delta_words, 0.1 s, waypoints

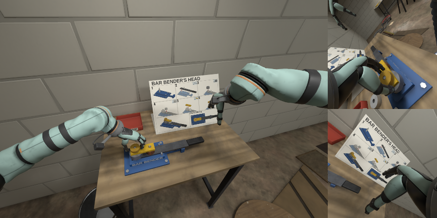R 197 305 369, 0 100 0, -1 0 100, 81, tips 13 -10 103, 18 89 104, 3 90 105. L -125 454 320, -1 100 0, -97 -1 -24, 47, tips 13 -10 105, 18 -69 106, 3 -70 106. Base. Camera 549, 0 61 79, 100 0 0

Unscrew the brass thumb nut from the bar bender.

R right 1 L right 1 tipnear 1 cw 40 close 6t499496500i500503500m500505500 B501500500
